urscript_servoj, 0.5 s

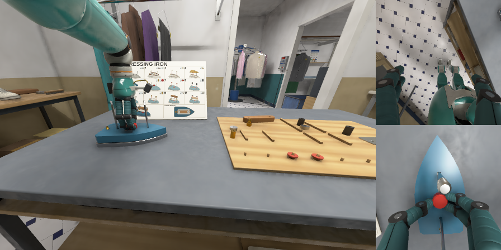R joints 106 -13 109 77 94 87 3, 556 -261 53, -2 1 -100, -68 73 2, 19, tips 0 -17 144, 12 20 146, -12 18 145. L joints 101 64 -45 119 -63 111 -4, 337 156 307, 0 0 -100, 0 -100 0, 126, tips 0 75 145, 12 -74 147, -12 -74 147. Torso joints 467. Base. Head -52 23. Camera 163 -72 213, 57 -72 -39, -78 -62 0
servoj([1.8501, -0.2335, 1.9020, 1.3448, 1.6488, 1.5185, 0.0608]) # right
rq_move(216) # right
set_thumb([0.000, -0.017, 0.144]) # right
set_index([0.012, 0.020, 0.146]) # right
set_middle([-0.012, 0.018, 0.145]) # right
servoj([1.7651, 1.1093, -0.7783, 2.0804, -1.0931, 1.9437, -0.0676]) # left
rq_move(0) # left
set_thumb([0.000, 0.075, 0.145]) # left
set_index([0.012, -0.074, 0.147]) # left
set_middle([-0.012, -0.074, 0.147]) # left
set_torso([0.467])
set_base([0.000, 0.000, 0.0000])
set_head([-0.9010, 0.4007])

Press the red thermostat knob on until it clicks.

servoj([1.8556, -0.2332, 1.9017, 1.3496, 1.6471, 1.5247, 0.0571]) # right
rq_move(246) # right
set_thumb([0.000, 0.005, 0.134]) # right
set_index([0.012, 0.001, 0.139]) # right
set_middle([-0.012, 0.001, 0.139]) # right
servoj([1.7729, 1.1097, -0.7754, 2.0796, -1.0895, 1.9470, -0.0644]) # left
set_torso([0.466])
set_base([0.000, 0.000, -0.0002])
set_head([-0.8988, 0.4000])
